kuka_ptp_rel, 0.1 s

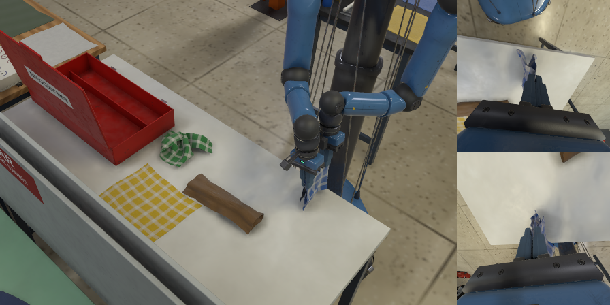R joints -17 5 103 8 -102 -137, 453 -66 132, 4 16 -99, -40 -90 -17, 7. L joints -48 2 108 -11 -108 19, 358 -28 146, 15 11 -98, 40 90 16, 3. Torso joints 826. Base. Camera 1490 -24 1305, -66 -20 -72, -31 95 3

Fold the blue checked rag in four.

R: PTP_REL {A1 0.30, A2 -0.78, A3 0.66, A4 -0.72, A5 -0.41, A6 -0.48}
R: GRIP(6.4)
L: PTP_REL {A1 -0.74, A2 -0.05, A3 -0.22, A4 0.83, A5 0.63, A6 1.16}
L: GRIP(0.2)
